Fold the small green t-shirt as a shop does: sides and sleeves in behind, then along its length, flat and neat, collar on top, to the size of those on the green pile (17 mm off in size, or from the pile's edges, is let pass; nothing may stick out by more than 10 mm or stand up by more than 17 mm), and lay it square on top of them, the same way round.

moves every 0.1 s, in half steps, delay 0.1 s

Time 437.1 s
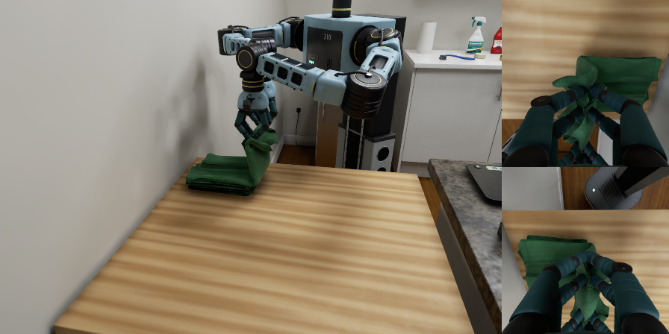C526 R507602539500600499598500478000t518497632i519506633m481513630r481495630e482550612 L500602510500600501402500522001t519511628i519494627m481491629r481509629e565563474

R454512515 L454512511t500486494
R451516516 L450516513
R451518516500502500500 L452518514
R454520515 L455518514m500523487
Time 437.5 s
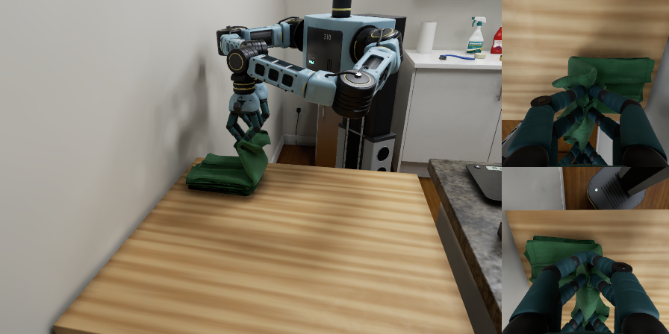C526 R499605541500600499598500478000t518497632i519506633m481513630r481495630e480551615 L492605512501600501402501522001t519511629i519494627m481491629r481509629e559564478

R456522515 L456520512
R458524513 L457522510
R458528513 L459528512
R459530512 L459530512
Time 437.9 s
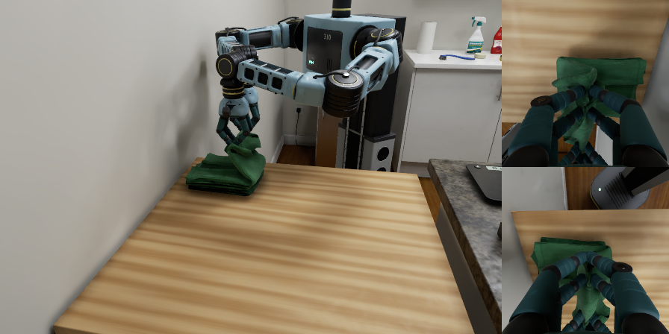C526 R493608542500600499597500477000t518497632i519506633m481513630r481495630e479552618 L486608513501600501402501522001t519511629i519494627m481491629r481510629e555565481

R460534513 L462532511
R463534512 L463534510
R466534512 L466534509
R470532510 L468532509
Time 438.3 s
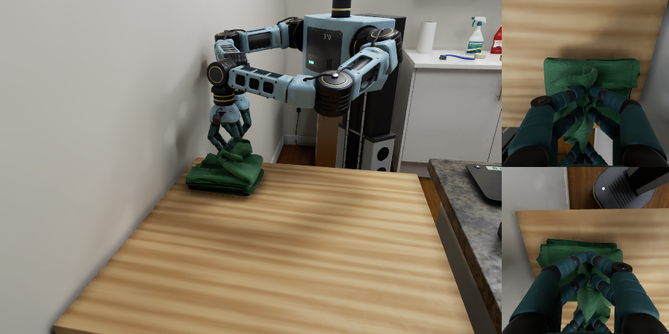C526 R486613544500600500597500477000t518497632i519506633m481513630r481495630e479554620 L479613514501600501402501522001t519511629i519494627m481491629r481510629e550566485

R471532508 L471532508
R471532508 L474530508
R476530509 L476530509
R478528509 L478528506499500502500
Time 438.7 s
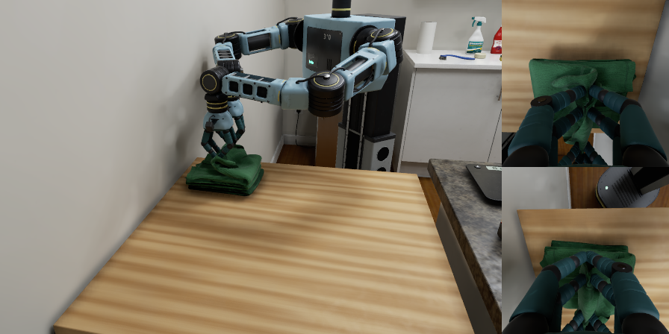C526 R480619545500600500597500477000t518497632i519506633m481513630r481495630e479557622 L474619516501600501402500522001t519511629i519494627m481491629r481510629e546567490

R482526507 L481526506
R485524506 L485522504
R488520506 L489520504
R489518504 L490518503
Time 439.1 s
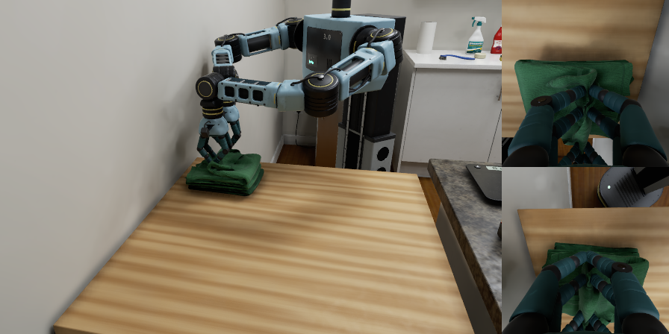C526 R478623546500600500597500477000t518497632i519506633m481513630r481495630e479558622 L471623516500600501402500522001t519511629i519494627m481491629r481510629e544568492

R493516502 L493516502
R496514502 L496514502
hold
R500504503
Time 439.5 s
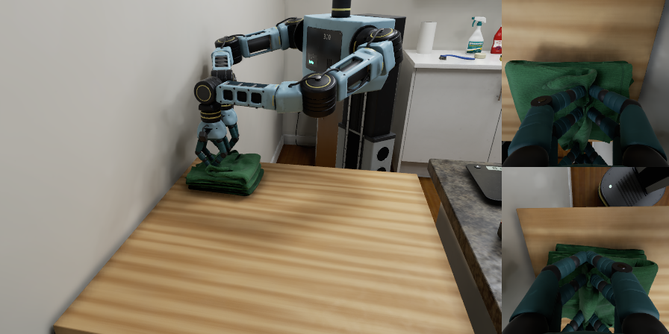C526 R476626546500600499597500477000t518497632i519506633m481513630r481495630e479560622 L470626517500600500402500522001t519511629i519494627m481491629r481510629e543569494

hold
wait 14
R502500501t500519488i500470480m500476488r500524485 L503502500t500487494i500517491m500521488r500479489
R502502501t500510494i500482489m500483494r500514493 Lt500494498i500507497m500511495r500489495
Rt500493499i500502497m500498500r500495500 L502502501t500502501i500495502m500498500r500502500
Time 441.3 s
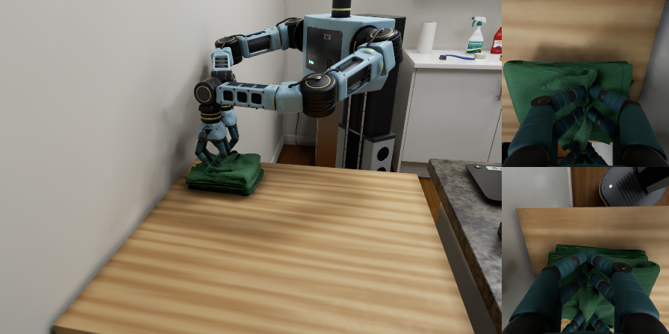C526 R476626546500600499597500477000t518496631i519506633m481513630r481495630e479560623 L470626516500600500402500522001t519511629i519494627m481491629r481510629e543569494

R499502502t500492500i500505499m500498502r500494501 L499500502t500508502i500487504m500490502r500509502
R498500503t500486500i500513499m500507501r500485500 L498500503t500509502i500486504m500489502r500510502
R496500502t500493500i500507500m500504501r500491500 L496500502t500509502i500486503m500488502r500512502
R496498502t500491500i500511500m500511500r500487499 L496500502t500504501i500493501m500494501r500507501
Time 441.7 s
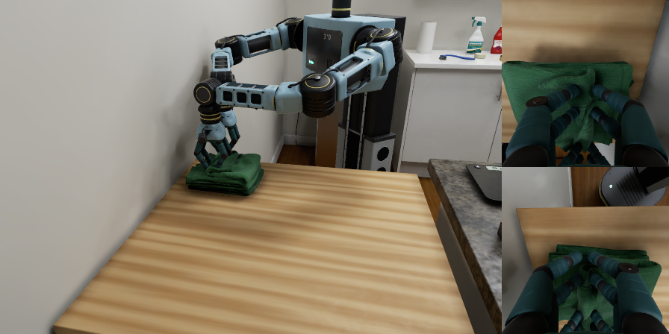C526 R476627547500600500597500477014t518484631i519515631m481516631r481484631e479560623 L469627517500600500402500522022t519520631i519482631m481481631r481519631e543569495

R496498502t500496500i500505500m500505500r500495500 L496498502t500503500i500495500m500496500r500505500
R496498502t500493500i500507500m500506500r500495500 L498498503r500502500
R496498505i500505500 L498498503
R498498503 L498498503t500501500
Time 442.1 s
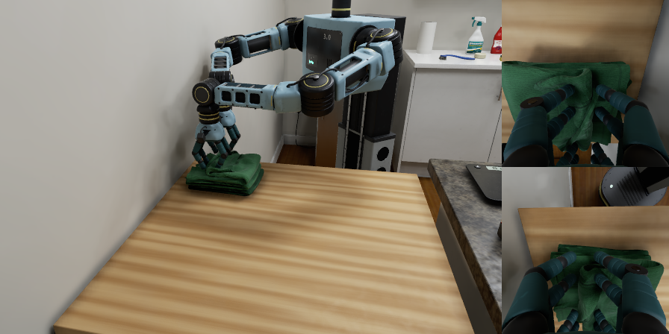C526 R475627547500600499597500477027t518478631i519521631m481522631r481478631e479560623 L468627517500600500402500522029t519522631i519477631m481477631r481523631e542569496

hold
hold
R502498501 L502498501
R502492501499500504500 L502490501502500504500
R502482501501500508500t500501500 L502482501501500508500
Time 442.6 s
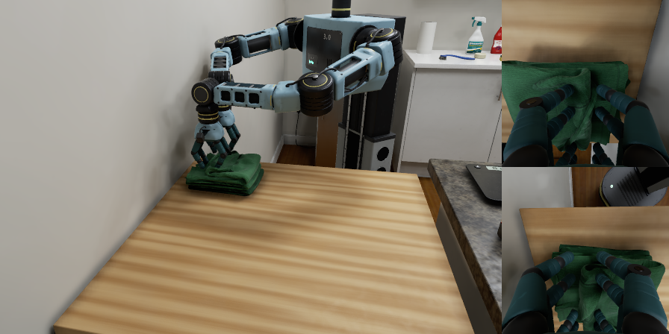C526 R474627547500600499597500477031t518477631i519523631m481523631r481477631e479560623 L468627517500600500402500522030t519523631i519477631m481477631r481523631e542569496

R502476501502500511500 L503474500502500511500
R502472501503500512500i500498500m500498500r500501500 L504472501503500512500t500499500i500501500m500501500r500499500
R502472501503500512500i500499500m500499500 L504472501503500512500
R503474500503500512500t500501500 L504474501503500512500
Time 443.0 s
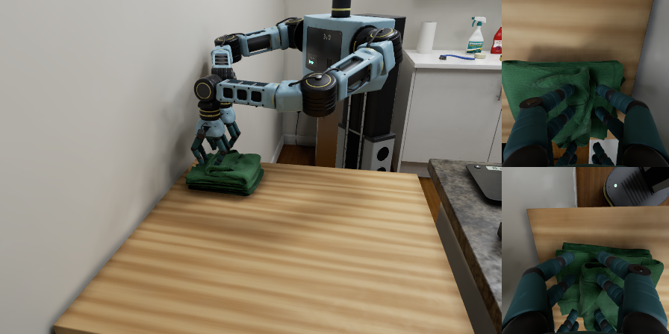C526 R474623547494600500597506477029t518478631i519523631m481522631r481477631e479557623 L467623517494600502403494522029t519523631i519477631m481477631r481523631e544568492

R506474499503500512500 L506474499503500512500
R508474496503500512500i500498500m500498500r500501500 L510474497503500512500t500499500i500501500m500501500r500499500
R514472491502500511500i500499500m500499500 L514474491503500512500
R521472486502500511500t500501500 L521474486503500512500i500501500r500499500
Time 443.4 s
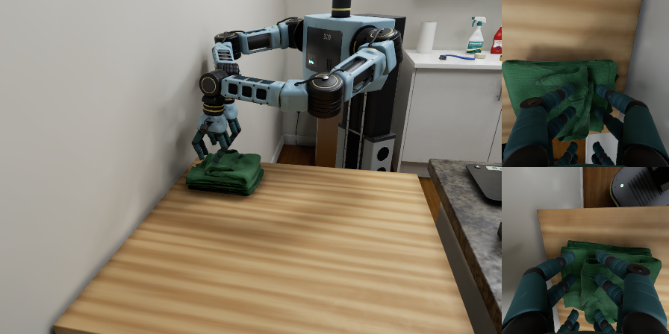C526 R475619546487599502597513478027t518478631i519522631m481521631r481478631e479555621 L468619517487599503403487522028t519522631i519478631m481478631r481522631e548568488

R526474482503500512500t500501500 L526476482503500512500
R531478478503500512500 L530478480504500511500t500499500i500501500m500501500r500499500
R531482478503500512500 L530484480504500511500t500499500
R531486478502500511500r500501500 L532488481503500510500i500501500r500499500
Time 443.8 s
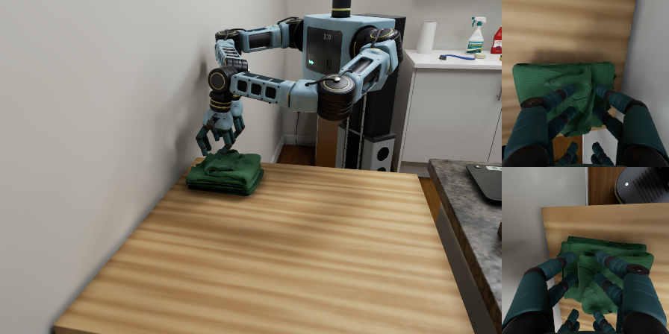C526 R478615543481598504596520478026t518479631i519521631m481521631r481478631e480552616 L472615514480598505404480522026t519521631i519479631m481479631r481521631e554568482

R533492480502500511500 L532492481502500511500
R533494482503500512500i500499500m500499500 L534492481503500512500t500499500i500501500m500501500r500499500
R536496482502500514500 L539496482503500512500t500501500
R539496482502500514500 L540496483503500512500t500499500i500501500
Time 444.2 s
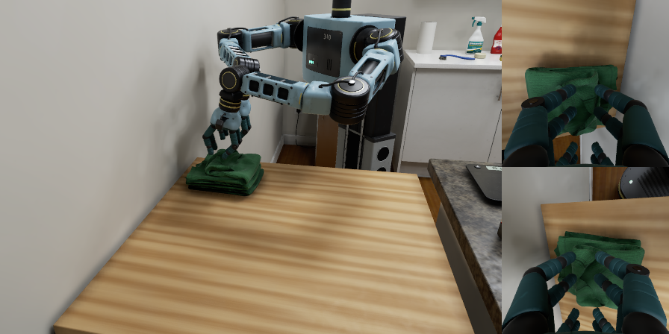C526 R483614540474597505594526478026t518479631i519521631m481521631r481479631e482551611 L476614510474596507406473521024t519520631i519480631m481480631r481520631e563569477

R541496478502500511500r500501500 L542498481502500511500t500501500
R540496480502500511500 L540498483503500510500t500499500
R531498486 L530498487502500507500
hold
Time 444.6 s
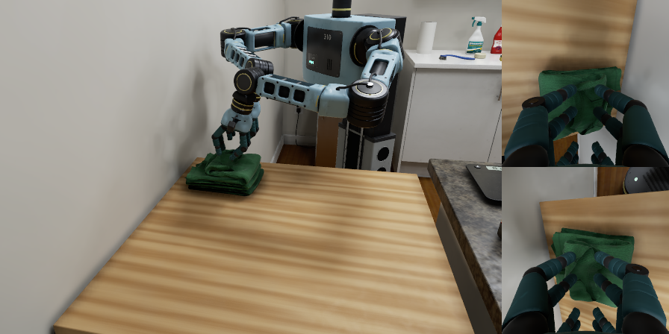C526 R489613536468594506592533478025t518479631i519520631m481520631r481480631e485551605 L483613507468594508408467521023t519520631i519480631m481480631r481520631e571569473

hold
Lt500501500
hold
hold
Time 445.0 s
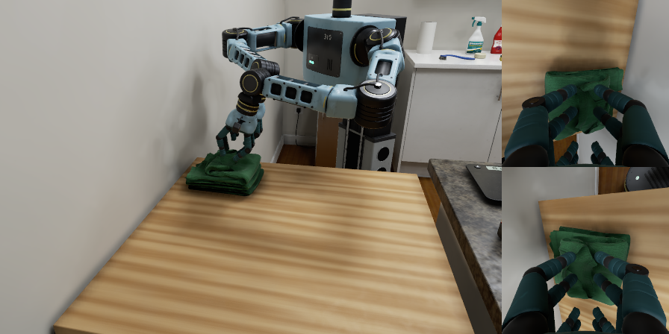C526 R490613535467594506592534478025t518479631i519520631m481520631r481480631e486551604 L484614506467594509408466520023t519520631i519480631m481480631r481520631e572569473

hold
R503504510501500506500t500499500i500502500m500502500r500498500 L506504509501500506500t500502500i500498500m500498500r500502500
R502510517503500510500 L507510518501500508500
R503514522503498512500 L509514522503500512500
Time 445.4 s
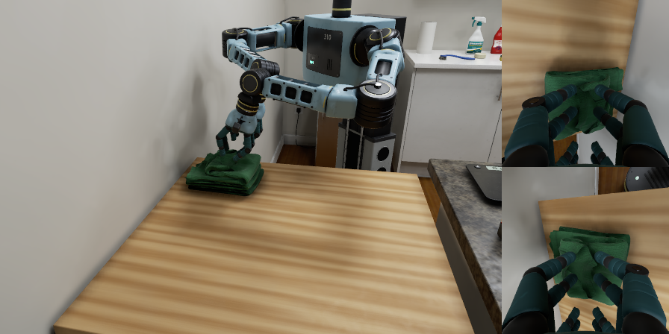C526 R490614536466594506591535478026t518479631i519521631m481521631r481480631e486551604 L484614507466594509409465520025t519521631i519480631m481480631r481520631e573569472

R503516522503498512500t500499500 L508516523502502514500
R503516520502500514500 L507516520502502514500i500499500
R502516517504500515500 L507518518502502514500
R502516511504500515500 L505516514504500515500
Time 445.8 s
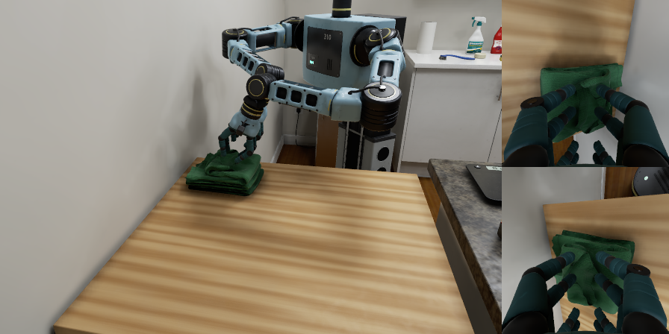C526 R491616539460591508589541480028t518478631i519522631m481522631r481478631e486551605 L485616510460591510411459520028t519522631i519478631m481478631r481522631e576571472

R501516508505500514500 L504518508505500514500
R500518507503500510500 L501518506503500510500
R498520506 L499518504
R496520505 L496518505
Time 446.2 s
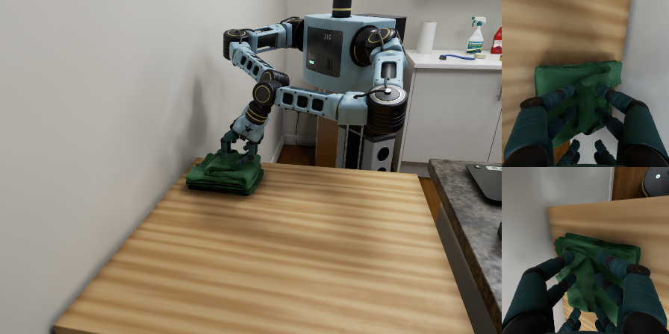C526 R490619540453587510585548481028t518478631i519522631m481522631r481478631e487552603 L485619511453588512415452520028t519522631i519478631m481478631r481522631e580573472

R495516504 L494516505
R492512504 L493512502
R491506506 L492506504
R488502506 L488502506
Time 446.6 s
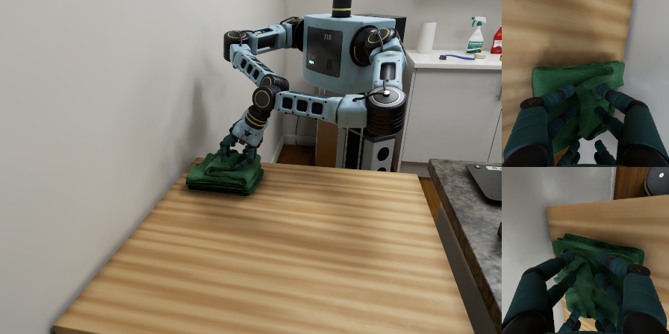C526 R489622540452587510585549481028t518478631i519522631m481522631r481478631e487553603 L484622511453587512415452520028t519522631i519478631m481478631r481522631e579574472

R484500508 L484498508
R480500507 L478498509
R476500509 L476498509
R474498508 L474498508
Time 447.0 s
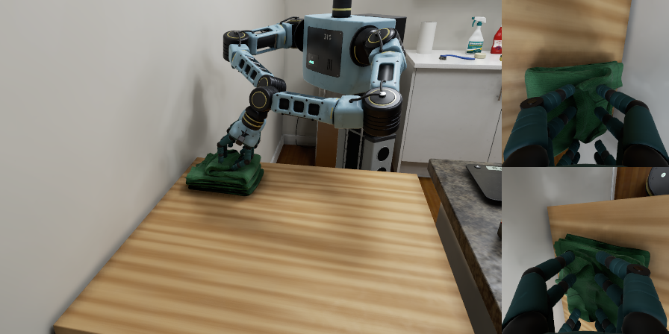C526 R487622541452587510585549481028t518478631i519522631m481522631r481478631e486553605 L481622512453587512415452520028t519522631i519478631m481478631r481522631e576574473

R476498509 L474498508
R477498508 L476498509
R477498508 L476498509
R474498508 L476498509
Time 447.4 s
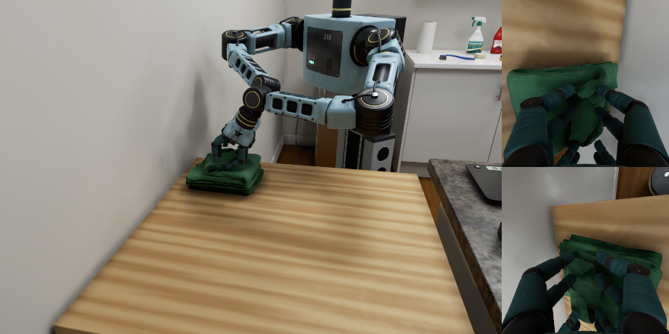C526 R482622542452587510585549481028t518478631i519522631m481522631r481478631e485553606 L477622513453588512415452520028t519522631i519478631m481478631r481522631e572575475

R474498508 L474498508
R474498508 L473498510
R474498508 L473496510
R473496510 L473496510
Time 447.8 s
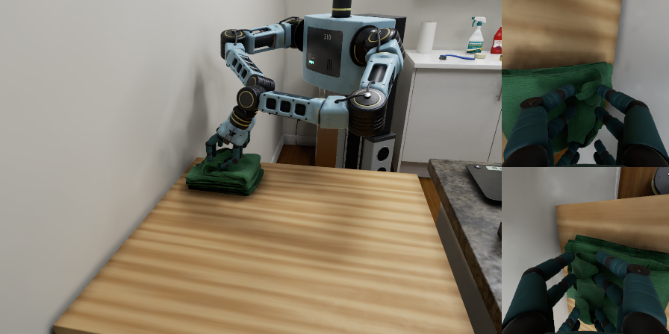C526 R478622543452587510585549481028t518478631i519522631m481522631r481478631e484552608 L473622514453588512415452520028t519522631i519478631m481478631r481522631e568575477

R473496510 L473496510
R473496510 L472496511
R473498510 L473498510
R480498507 L480498507
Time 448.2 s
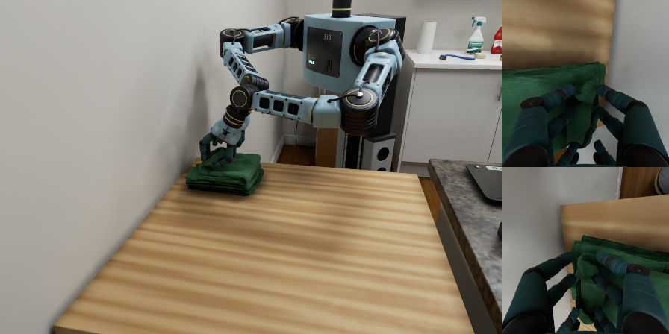C526 R474622544452587510585549481028t518478631i519522631m481522631r481478631e483552610 L468622515453588512415452520028t519522631i519478631m481478631r481522631e564576479

L489498504
hold
hold
hold
